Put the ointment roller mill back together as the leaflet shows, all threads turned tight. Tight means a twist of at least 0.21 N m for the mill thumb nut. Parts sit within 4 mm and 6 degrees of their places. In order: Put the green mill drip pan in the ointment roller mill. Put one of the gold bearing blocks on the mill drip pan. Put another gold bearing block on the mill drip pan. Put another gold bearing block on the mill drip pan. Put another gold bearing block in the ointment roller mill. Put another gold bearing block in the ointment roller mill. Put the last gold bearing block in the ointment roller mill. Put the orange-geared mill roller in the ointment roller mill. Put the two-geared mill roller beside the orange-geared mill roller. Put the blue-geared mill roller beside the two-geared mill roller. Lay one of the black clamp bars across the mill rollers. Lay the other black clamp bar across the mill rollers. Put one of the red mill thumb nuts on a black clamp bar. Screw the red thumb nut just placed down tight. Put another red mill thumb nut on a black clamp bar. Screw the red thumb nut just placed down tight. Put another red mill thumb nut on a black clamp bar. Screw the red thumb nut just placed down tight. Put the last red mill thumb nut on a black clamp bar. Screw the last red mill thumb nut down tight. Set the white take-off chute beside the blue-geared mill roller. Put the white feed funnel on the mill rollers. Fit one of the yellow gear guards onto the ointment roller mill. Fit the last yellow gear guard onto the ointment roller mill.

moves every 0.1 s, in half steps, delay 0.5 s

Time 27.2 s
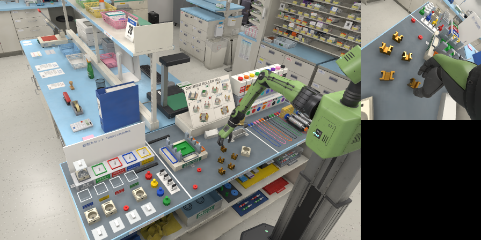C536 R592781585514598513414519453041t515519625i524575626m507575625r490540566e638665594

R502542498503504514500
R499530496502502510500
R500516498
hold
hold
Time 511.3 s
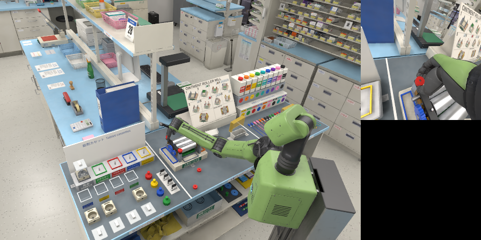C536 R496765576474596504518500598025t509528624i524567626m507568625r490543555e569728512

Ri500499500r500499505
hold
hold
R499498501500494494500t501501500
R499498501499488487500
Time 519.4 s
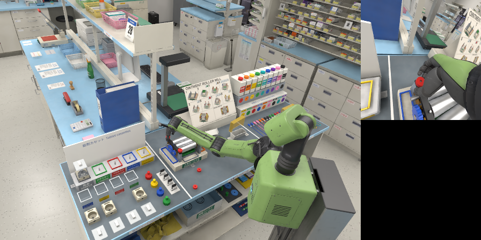C536 R495765576480598502509500600036t515521624i524573625m506573625r490540566e566726512

R557480450506510492500t500497500i500503500m500503500
R573490434507510490500
R577490430509508492500
R577496427510506493500
R577504427511504494500
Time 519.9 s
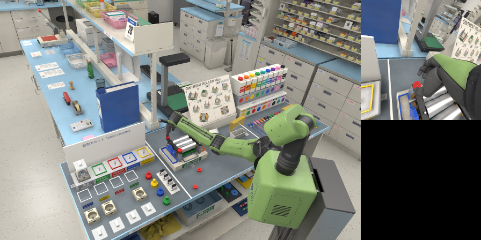C536 R496754575482598504511498599036t515521624i524573625m506573625r490540566e568725514

R576522431509502494500
R573538437504502496500
R567556445499504493500
R561570454494506491500
R557578461492510491500
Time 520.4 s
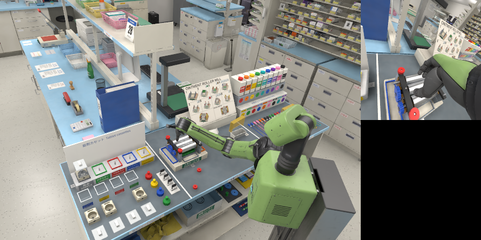C536 R515752558489598513517489598042t514519624i524575625m506575625r490540566e588733515

R554580464490512493500
R548574469489512491500
R543564475492510491500
R534550480493508493500
R523536486494506494500
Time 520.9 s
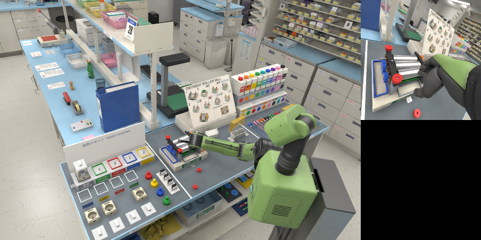C536 R534765544495599515520486597042t514518624i524575625m506575625r490540566e605737512

R511520492
hold
hold
hold
R500516497499500501500
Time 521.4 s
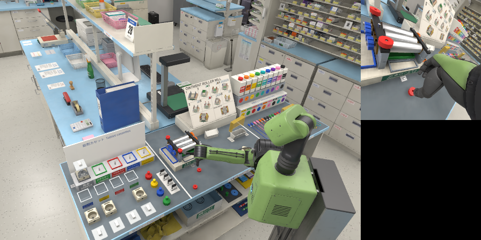C536 R546781537502600507528493596042t514518624i524575625m506575625r490540566e612742507

R500532494496500501500
R501546496494500503500
R500550497494500503500
R501542499494500503500
R500530497
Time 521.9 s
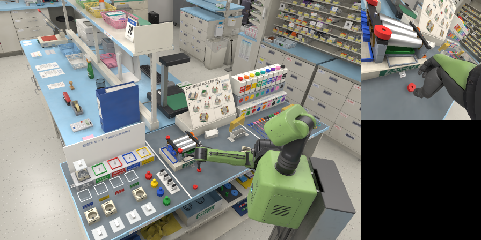C536 R546783536503600506529493595042t514518624i524575625m506575625r490540566e612742506

R500516497
hold
R500500500500500500500
Rt501505500i500496500m500496500
Rt501513500i500488500m500488500
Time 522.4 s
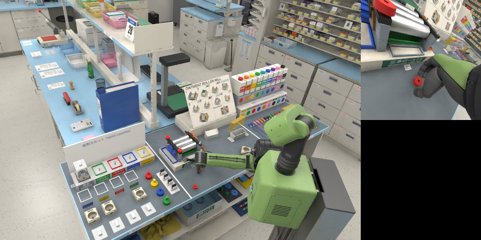C536 R547794535501600501529499596042t514518624i524575625m506575625r490540566e613745503

Rm500488500
Rt500502500i500497500m500498500
Rt500504499i499498499m500499499r500500499
Rt501509497i499496498m500497498r500500497
Rt501512497i499494499m500493498
Ri499494499r500500497
Rm500496499r500500497
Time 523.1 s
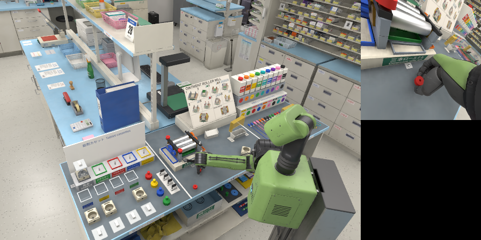C536 R547796535500600500529500596022t515528625i524566626m506565626r490540566e614745502

Rt500508498i499495499m500497499
Rt500506499i500496499m500498499r500500497
R500498500r500501497
R500492500e500492500
R500478500r500501498e500480500
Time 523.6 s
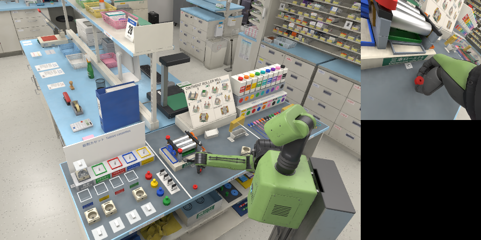C536 R547796535500600500529500596020t515530624i524566625m506565625r490540563e613745502

R500464500e500464500
R500454500t501507498r500501498e501456501
R500444500e500452503
R500442500e501452504
R500448500e500454503
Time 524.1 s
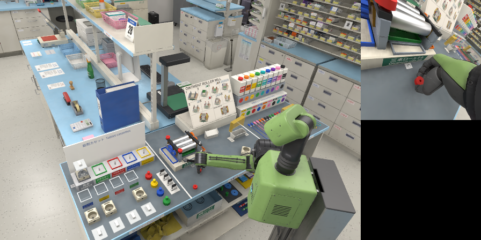C536 R547795535500600500529500596021t515529624i524566625m506565625r490541558e613743502

R500454500e501454501
R500456500e500454500
R500454500e501454501
R500452500e501454501
R501452501e501454501
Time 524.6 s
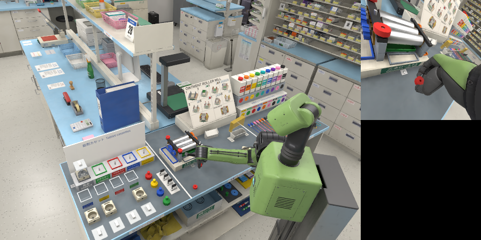C536 R547782535500600501529499596021t515530624i524566625m506565625r490542556e613733502

R501458501e501456499
R501470499e503460497
R501486499
hold
hold
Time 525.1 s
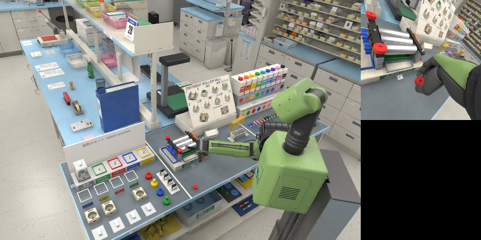C536 R547769535500600501529499596021t515530624i524566625m506565625r490542556e613718502

Rt502506499i499496499
hold
hold
R490490513501504499500
R479482532504508499500
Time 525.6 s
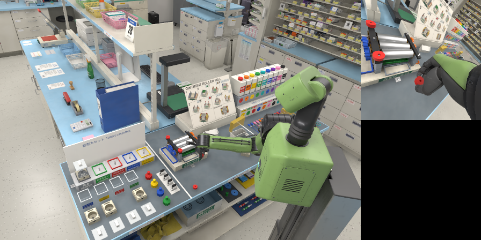C536 R547764535500600500529500596021t515530624i524566625m506565625r490542556e614713502

R463472556504516499500
R453462575503524497500t501508498i499495499m500497499r500501500
R456458575501524499500
R466462562501520499500t501509498i499494499
R481474538500512500500m500496499
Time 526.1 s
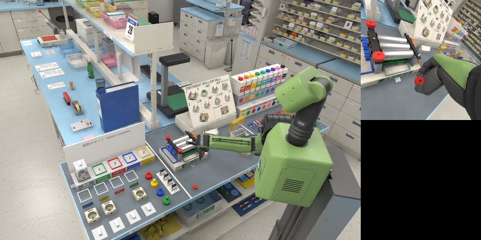C536 R546763536501600501530499595021t516529624i524566625m506565625r490542556e612713502

R496488516
Ri499494498
R503498500501500501500t501510497m500497499
hold
hold
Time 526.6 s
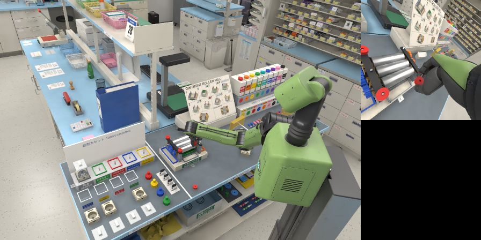C536 R535754554503600502548497588021t516530624i524566626m506564625r490543556e593708508

B504500493
B511500477
B519499460
B523499451
R497504503 B521499457
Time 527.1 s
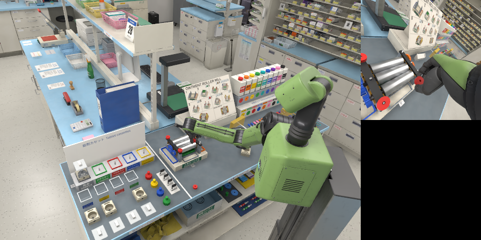C536 R535753555502600503549497587020t516530624i524565625m506564625r490543556e593708509

Rt500509498 B513500473
hold
R505494494
hold
hold
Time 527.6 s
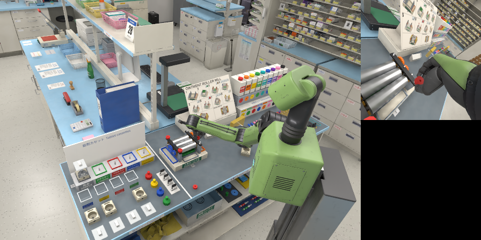C536 R544753565502600503558496581020t516530624i524566625m506564625r490543556e597708512

R496502502t501507498i499495499m500498499
hold
hold
hold
hold
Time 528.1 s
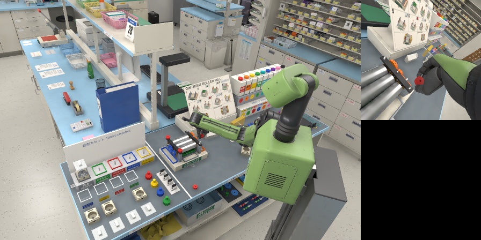C536 R548753567502600503561497579020t515529624i524565625m506564625r490543556e598708513

hold
hold
hold
hold
R498506499500498500500
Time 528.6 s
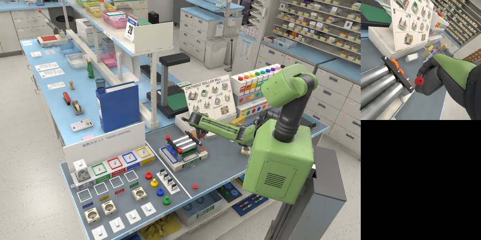C536 R547753567502600502560497580021t515529624i524565625m506564625r490543556e598708513

R496516499499496502500
R496524499499496502500
R497528498498496503500
R498524499
R501518498499500502500
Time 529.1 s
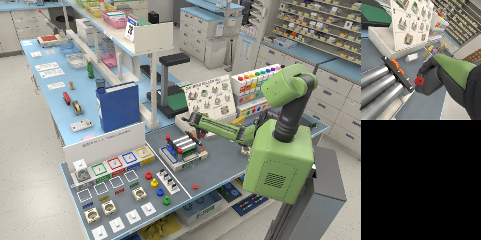C536 R547753567502600502560497580021t515529624i524565625m506564625r490543556e598708513

hold
hold
R500500500
hold
hold
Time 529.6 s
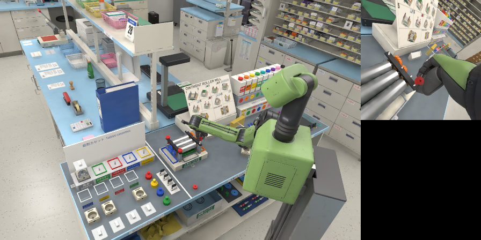C536 R546759567501600501558499581021t515529624i524565625m506564625r490543556e598710511

hold
R500500500500498500500
R500500500500496500500
R501500498
hold
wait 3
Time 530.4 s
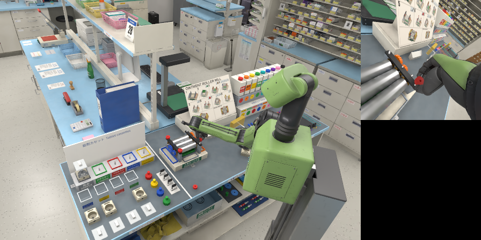C536 R546760567500600501557499582021t515529624i524565625m506564625r490543556e598710511

R498500499500498500500
hold
R498500499498498499500
hold
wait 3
R501500498
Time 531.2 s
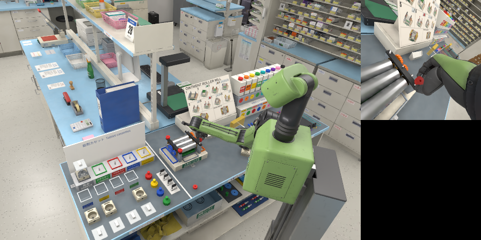C536 R546760566500600501556499583021t515529624i524565625m506564625r490543556e598710511

R503498500502502501500
hold
hold
hold
hold
hold
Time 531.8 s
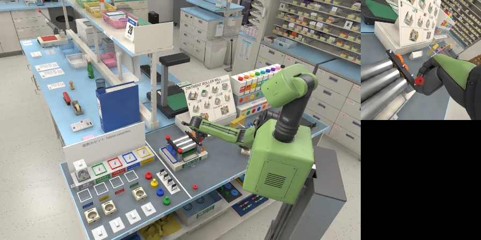C536 R546760566501600500556499583021t515529624i524565625m506564625r490543556e598710511

R500504500
R500510500e498512499
R498516499e500518500
R498512499e500516500
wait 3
R500504500
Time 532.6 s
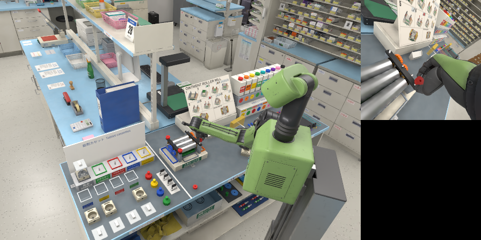C536 R547762566501600501556499583021t515529624i524565625m506564625r490543556e598712511

R500510500e500508500
R500512500e500514500
R498508499
Rt502507499
R498500499
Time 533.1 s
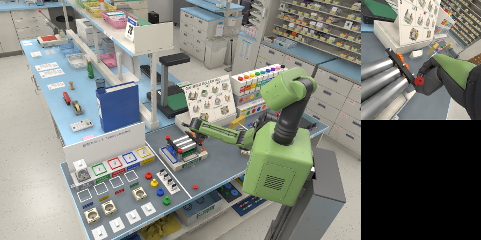C536 R547763566501600501556499583021t515529624i524565625m506565625r490543556e598713511

Rt503509498i499493498m500496499
Rt503510497
Rt502507498i499495498m500497499
Rt500502500i500498500m500499500
Rt500499500i500501500m500501500
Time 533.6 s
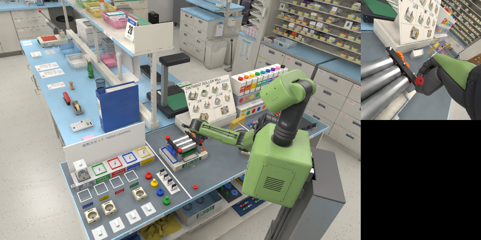C536 R547764566500600501556499583021t515530624i524565625m506565625r490543556e598714511

Rt500498500i500502500m500502500
Rt500496500i500503500m500504500
Rt500495500i500504500m500505500
R500500500t500494500i500505500m500507500r500498504
Ri500503500m500504500r500499505
Rr500499505
Rr500499505
R500500500500502500500r500499504
R500502500500508500500r500499504
R499504504499514502500
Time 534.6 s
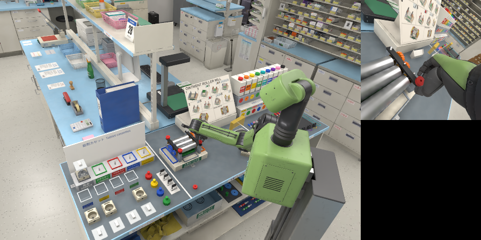C536 R546765566500600501556499583035t515523624i524572625m506573625r490542559e598714511

R498500526500510500500
R500494546500504497500
R510494546501502496500
R522496534504502495500
R532498517505502494500
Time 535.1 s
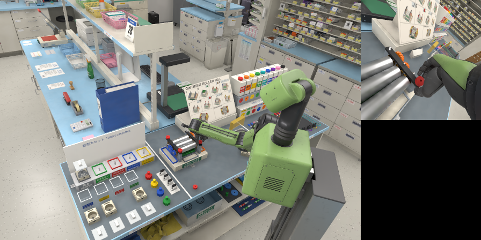C536 R547765567500600500561500579036t515522624i524572625m506573625r490541565e597714511

R540498498503502492500t498505500
R534498478503500492500t496506499
R525500464t491504500
R507502458500498500500t489497500
R487504460499498504500t490491501
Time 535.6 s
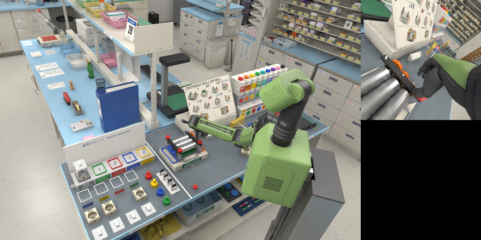C536 R548764576502600501563497578040t517517625i524572625m506573625r490541566e594711514

R471504478498496506500t494487502
R461504498495496506500t498486502
R464504518496498505500t502488502
R476500532498500503500t508493501
R498500536500502500500t510499501
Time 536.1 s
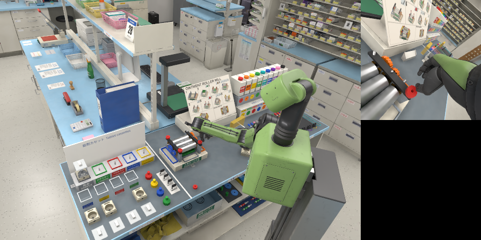C536 R554764569505600503563495577026t511532622i524572625m506573625r490541566e600713512

R516500532502502497500t509504500
R532498517504502495500t506507500
R538498499505500494500t502509500
R534498478505500494500t498510499
R525500464t494510499
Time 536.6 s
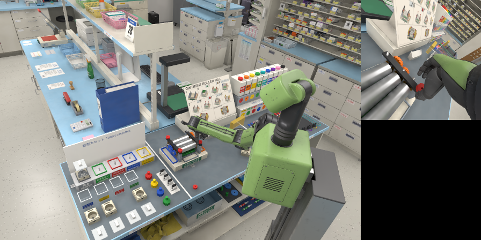C536 R547764573501600500562499578045t512512625i524572625m506573625r490541566e593712513

R509502459
R492504458496496502500t488496501
R473506472496496505500t486488503
R462506491495496506500t486481504
R459506511495496506500t491474505
